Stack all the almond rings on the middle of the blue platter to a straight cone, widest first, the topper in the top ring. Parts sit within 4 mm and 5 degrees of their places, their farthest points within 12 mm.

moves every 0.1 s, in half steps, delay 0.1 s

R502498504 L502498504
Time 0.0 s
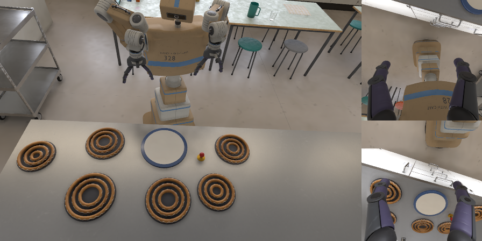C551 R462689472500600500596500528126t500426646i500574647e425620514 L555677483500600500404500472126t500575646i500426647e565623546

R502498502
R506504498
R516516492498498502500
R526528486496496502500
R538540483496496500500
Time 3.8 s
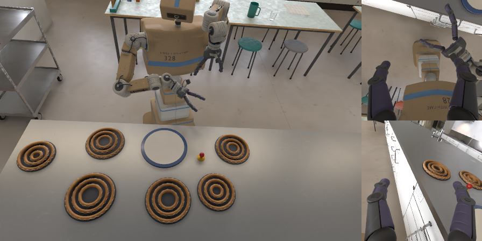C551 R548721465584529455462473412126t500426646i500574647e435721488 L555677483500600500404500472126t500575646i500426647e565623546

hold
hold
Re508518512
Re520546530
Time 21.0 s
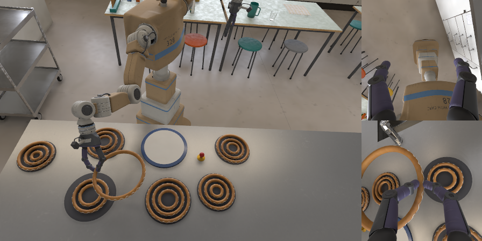C551 R436699346516577439407532516005t500488646i500509645e457680435 L584646542501600499458500409126t500575646i500426647e543591594

R542512525500510500500
R561522541500510500500
R569530557
R567534567500498498500
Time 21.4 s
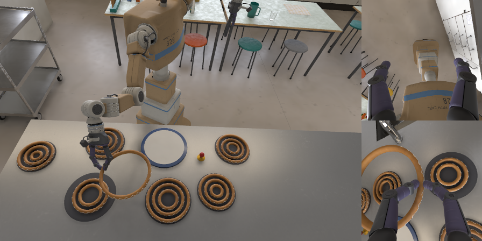C551 R446703352512577438408532521005t500488646i500509645e463693442 L584646542501600499458500409126t500575646i500426647e543591594

R565536573500490498500
R561536577500484498500
R555538579502478498500
R551538579502474498500
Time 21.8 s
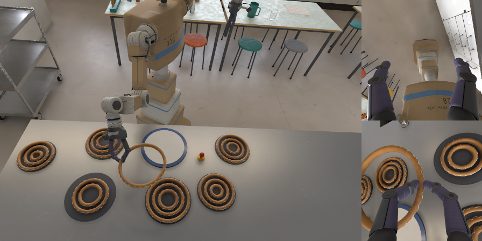C551 R459711367518577439406532514005t500488646i500509645e468706454 L584646542501600499458500409126t500575646i500426647e543591594

R547540579500472498500t500531480i500461473
R543542581500470500500
R541546583502468500500
R537550579502470500500
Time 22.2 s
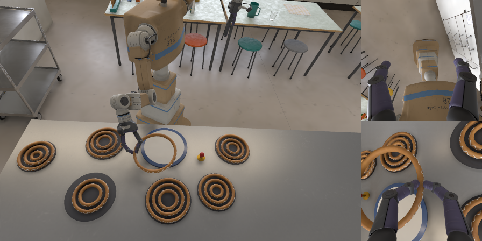C551 R470720384530577443406532495005t500488645i500509645e477713467 L584646542501600499458500409126t500575646i500426647e543591594

R533552575500472498500
R525548560500478498500
R519538542502486500500
R510520522
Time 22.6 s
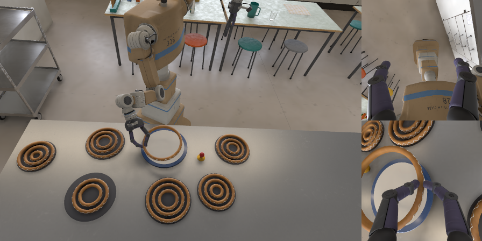C551 R476731398540577450408533478005t500488645i500509645e486715478 L584646542501600499458500409126t500575646i500426647e543591594

R502506508
hold
hold
R498494504500498500500
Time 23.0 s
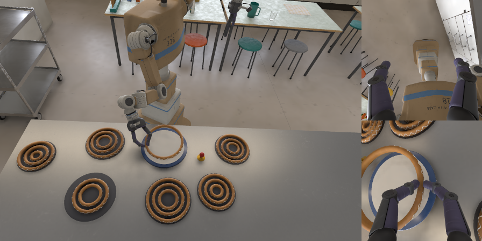C551 R477734399540577451408532477005t500488645i500509645e486716479 L584646542501600499458500409126t500575646i500426647e543591594

hold
R498506502
R498524502498500504500
R498532504496500508500
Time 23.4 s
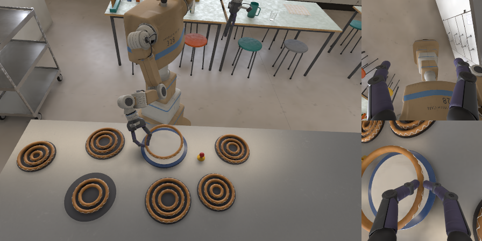C551 R477735399540577451408532476005t500488645i500509645e487715479 L584646542501600499458500409126t500575646i500426647e543591594

R498526504496502508500
R500518504498502510500
R500506502498504516500
R500500502496506522500
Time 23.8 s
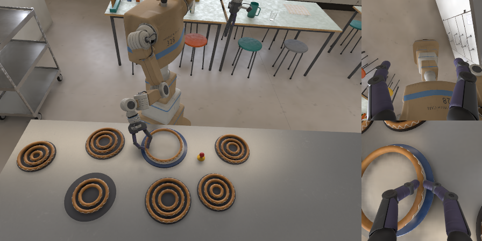C551 R477741399533579449406524476005t500488645i500509645e487717484 L584646542501600499458500409126t500575646i500426647e543591594

R500498502494508526500
R502498504494506526500
R504498504494504522500
R502498504496502514500
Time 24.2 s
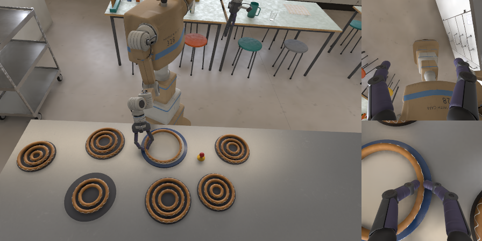C551 R477741399515582445402505480004t500489645i500510645e468723491 L584646542501600499458500409126t500575646i500426647e543591593

R502498504
R502496502498500500500t500529482i500459471
hold
hold
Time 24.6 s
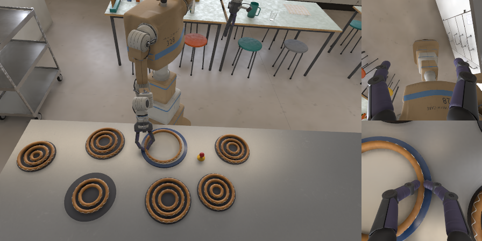C551 R477742399511582443402500481004t500489644i500510646e464723492 L584646542501600499458500409126t500575646i500426647e543591593

R500496502
R502496500t500522488i500467480
Rt500508497i500488495
Rt500499500i500501500
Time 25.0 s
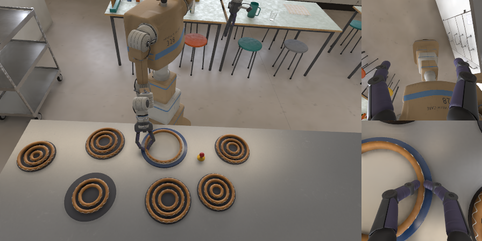C551 R478742399511582443402500481005t500489645i500510646e464723491 L584646542501600499458500409126t500575646i500426647e543591593

Rt500497500i500503500
Rt500495500i500504500
Rt500489500i500510499
Ri500510500
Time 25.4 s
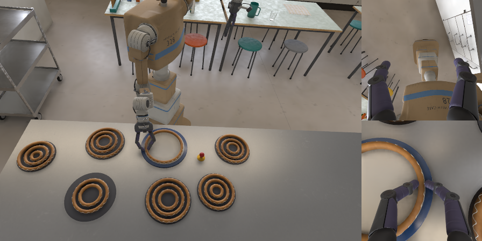C551 R478742399511582443402500481013t500485645i500514646e464723491 L584646542501600499458500409126t500575646i500426647e543591593

Rt500494501i500507500
hold
hold
hold
hold
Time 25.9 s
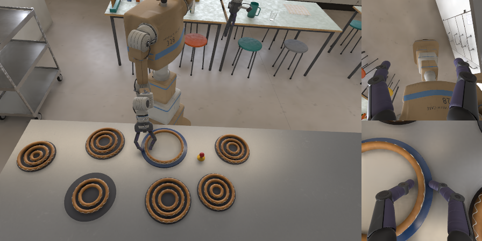C551 R478742399511582443402500481029t500477646i500522646e464723491 L584646542501600499458500409126t500575646i500426647e543591593

hold
hold
R500496502
hold
R500496502
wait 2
R500476500500502500500
R502456494500504500500t500507498i500491498
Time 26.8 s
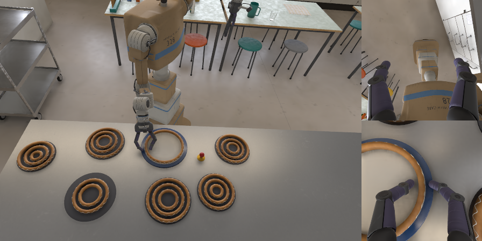C551 R478741399511582443402501481029t500477646i500522646e462723490 L584646542501600499458500409126t500575646i500426647e543591593

R505452466500512500500t500502500i500498500
R511460438500520498500t500509497i500487496
R515470416500524496500t500498501i500503501
R515478410500524496500
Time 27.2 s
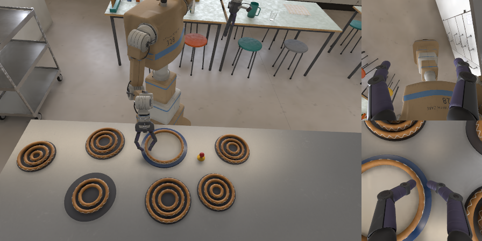C551 R480733389505582443400501492015t500483645i500515644e455718473 L584646542501600499458500409126t500575646i500426647e543591593

R517482404500526496500
R517484406500526496500i500503501
R517488404498526496500
R517492406498526496500
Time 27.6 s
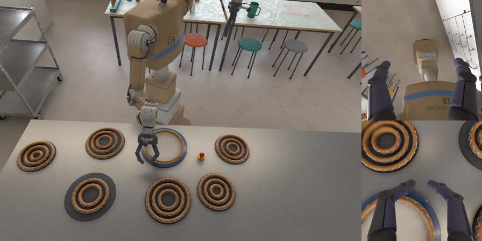C551 R483730368496582443401503511024t500479646i500520646e463707456 L584646542501600499458500409126t500575646i500426647e543591594

R517494404498526496500
R517498410496524496500
R515510434496520496500
R511518458498514496500
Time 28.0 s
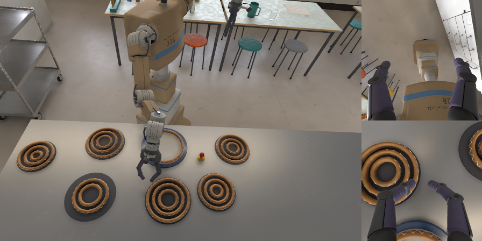C551 R486731348487582444405505530025t500479646i500520646e476692443 L584646542501600499458500409126t500575646i500426647e543591594

R506512482498506498500
hold
hold
hold
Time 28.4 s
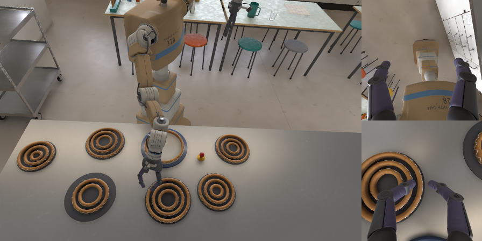C551 R487734344485582445406506534025t500479646i500520646e478688441 L584645542501600499458500409126t500575646i500426647e543591594

hold
hold
R500496506
R502496508
hold
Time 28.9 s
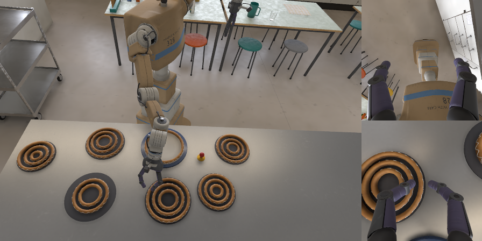C551 R487734344486582444406506534025t500479646i500520646e478689442 L584646542501600499458500409126t500575646i500426647e543591594

hold
hold
R494516504
R492534506498500498500
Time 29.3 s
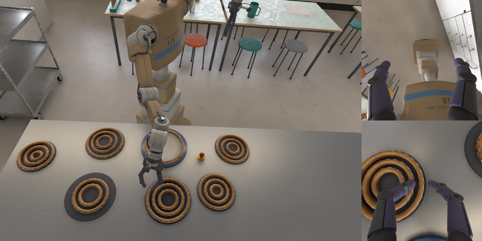C551 R487735344486582445406506534025t500479646i500520646e478689442 L584646542501600499458500409126t500575646i500426647e543591594

R494538506
R498532506
R502520504
R504510504
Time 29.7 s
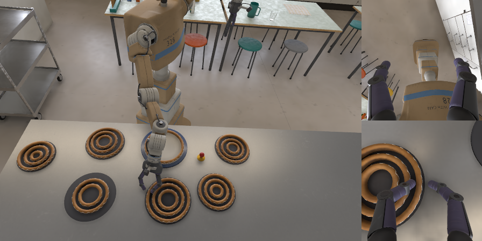C551 R487743345486582444406508534025t500479646i500520646e479690443 L584646542501600499458500409126t500575646i500426647e543591594

R502508504
R500506504
R498502504e498494494
Re496496496
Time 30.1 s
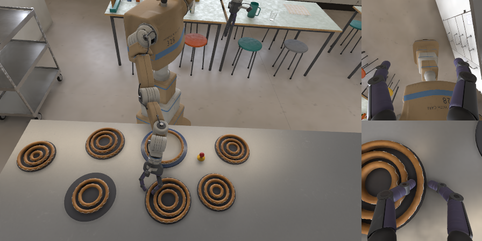C551 R488745344486582444406508534024t500479646i500520646e479690443 L584645543501600499458500409126t500575646i500426647e543591594

hold
Rt500505500i500496500
hold
Ri500496500
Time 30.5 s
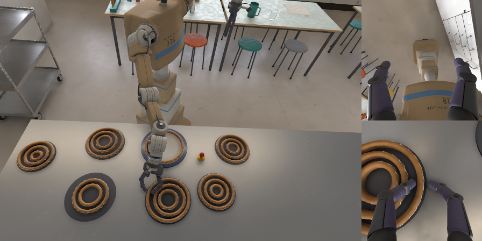C551 R488744344487581443406508534020t500481646i500518646e479690442 L584646542501600499458500409126t500575646i500426647e543591594

Rt500505500i500496500
Rt500505500i500496500
Rt500505500i500496500
Rt500506499i500496500
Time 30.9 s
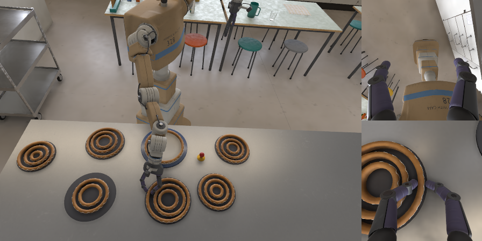C551 R488744344487581443406508534012t500485647i500514647e479690442 L584646542501600499458500409126t500575646i500426647e543591594

Rt500506499i500496500
Rt500507497i500492497
Rt500518491i500475487
Rt500528483i500461473
Rt500530482i500457469
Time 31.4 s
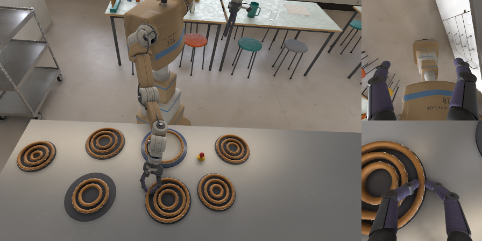C551 R488745344487581443406508534007t500489645i500512646e478690442 L584646542501600499458500409126t500575646i500426647e543591594

Rt500528483
hold
Rt500527484
hold
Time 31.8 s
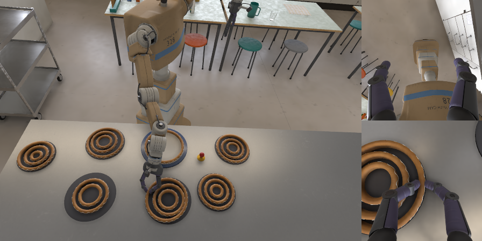C551 R487745344486581444406508534005t500490644i500512646e478690442 L584646542501600499458500409126t500575646i500426647e543591594

hold
R500492506498500494500
R500484506496500488500
R500476504494500486500t500525486i500461473
R496472504494500484500t500519490i500468480
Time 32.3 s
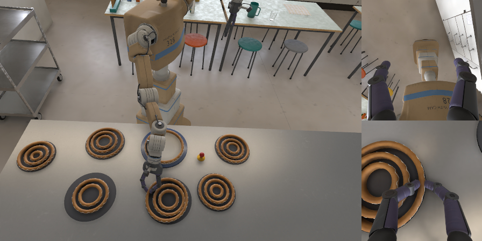C551 R488743344491581442407513534005t500489645i500511645e477693444 L584646542501600499458500409126t500575646i500426647e543591594

R496474506494500484500t500514494i500476488
R496474506494502484500i500479490
R498472506494504484500t500519491i500475487
R500468510494506488500t500523488i500472484
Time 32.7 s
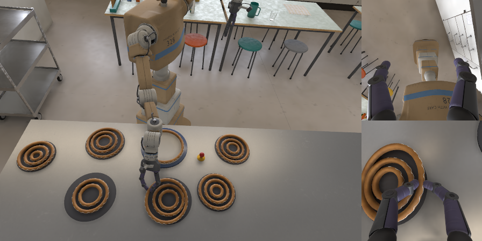C551 R488739345500579439409525534006t500487646i500509644e477697447 L584645542501600499458500409126t500575646i500426647e543591594

R499458536496512494500t500526485i500469481
R497452572498514498500t500529483i500466478
R491460598500506498500t500532480i500463474
R484476608500492498500
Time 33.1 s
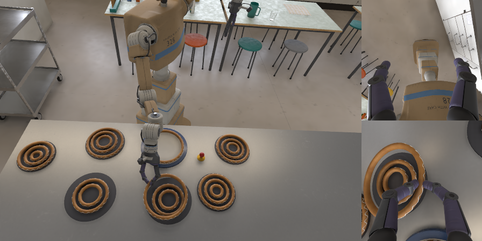C551 R487730354499578437413530539005t500487646i500509644e472706455 L584646542501600499458500409126t500575646i500426647e543591594

R478484612500480500500
R476490612502470500500
R476492608502464500500
R474496606502462500500
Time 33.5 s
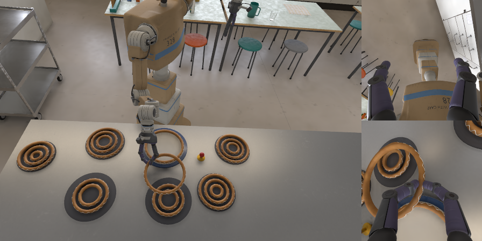C551 R483728377510578438408531524005t500487646i500509644e465717471 L584645542501600499458500409126t500575646i500426647e543591594

R476500608500464502500e551528585
R478504606500466502500e555518579
R485510590502476500500
R489516568502484500500
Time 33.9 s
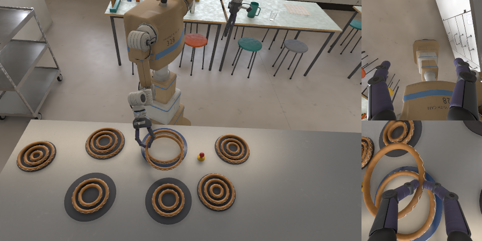C551 R479728399524577442405530501005t500487646i500509644e475721488 L584646543501600499458500409126t500575646i500426647e543591593

R493514538
R498504514
hold
hold
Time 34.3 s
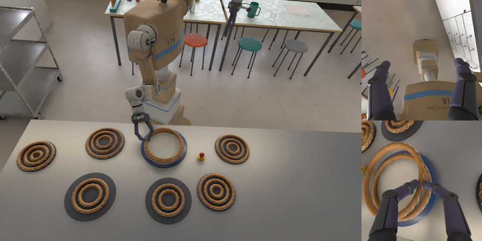C551 R478731406527578443405530496005t500487646i500509644e477722492 L584646542501600499458500409126t500575646i500426647e543591593

hold
Ri500463475
hold
R498496500
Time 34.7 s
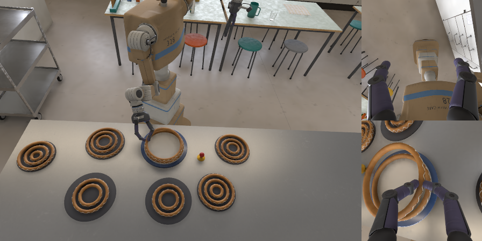C551 R478731406527578444405530496005t500487646i500509644e477722492 L584646542501600499458500409126t500575646i500426647e543591593

hold
hold
hold
R496508514500500490500
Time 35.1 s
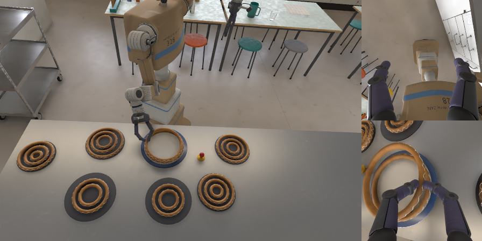C551 R478731405527578444405530496005t500487646i500509644e477722491 L584646542501600499458500409126t500575646i500426647e543591593

R496522524498500484500
R498530522498500486500
R498530514
R498520506502502506500t500532480i500464476
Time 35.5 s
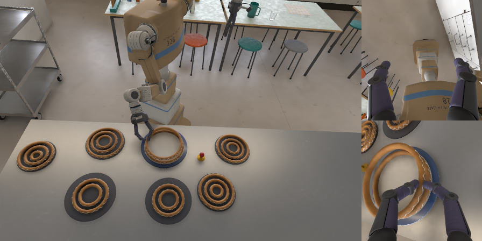C551 R478736408533575443408538496005t500487646i500509644e489718492 L584646542501600499458500409126t500575646i500426647e543591593

R498506502502506516500
R498498502502508526500
R502494500500510530500
R506496500498508530500
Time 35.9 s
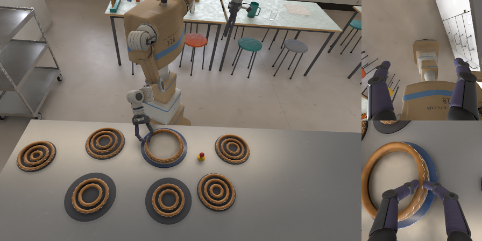C551 R477738408520580443403525501005t500488646i500509644e468724499 L584646542501600499458500409126t500575646i500426647e543591593

R508500504500508530500
R508502508502506526500t500530481i500461474
R506502508502504520500
R504498504500502510500
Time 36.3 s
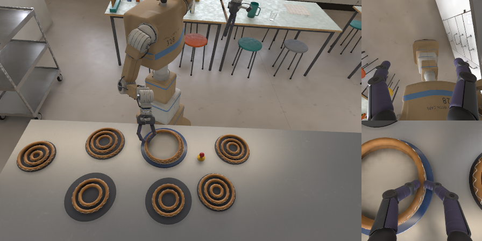C551 R478739409499582443400504506004t500490645i500511645e434716485 L584645542501600499458500409126t500575646i500426647e543591593

hold
R500498504500500500500t500528482i500460472
hold
hold
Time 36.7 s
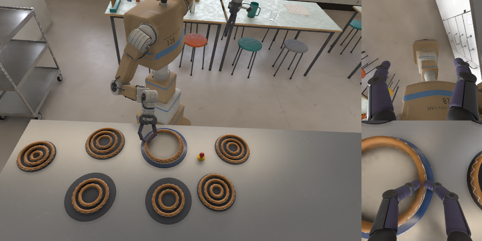C551 R478739409496582442400501507004t500490644i500511646e432715484 L584646543501600499458500409126t500575646i500426647e543591593

R498496502
R500494504
Rt500526485i500462475
R500496504t500518491i500473485
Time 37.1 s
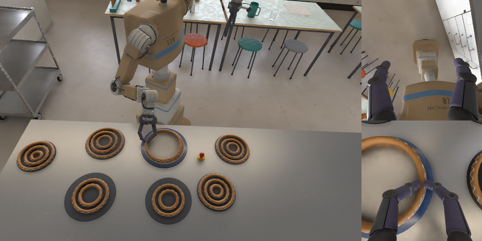C551 R478739409496582443400501507004t500490644i500511646e432715484 L584646542501600499458500409126t500575646i500426647e543591593

R500496504t500506497i500490496
Rt500499500i500501500
Rt500497500i500503500
Rt500496500i500504500
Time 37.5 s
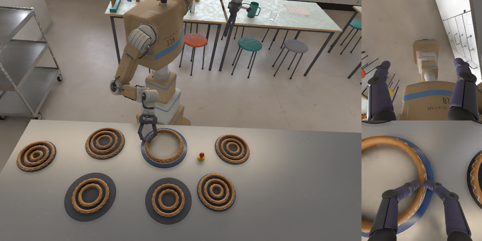C551 R478739409496582443400501507008t500488645i500513646e432715484 L584646542501600499458500409126t500575646i500426647e543591593

Rt500490500i500510500
Rt500490500i500510500
Rt500493501i500507501
hold
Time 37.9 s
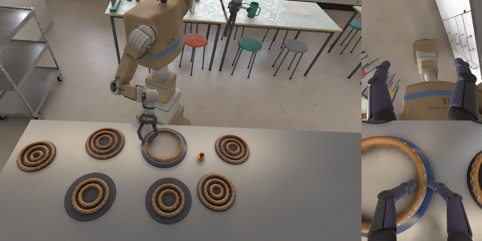C551 R478739409496582443400501507027t500478645i500521646e432715484 L584646542501600499458500409126t500575646i500426647e543591593

hold
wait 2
R496476500t500503499i500495498
R490456490500500502500t500510497i500485495
R469458464500498504500t500504499i500493498
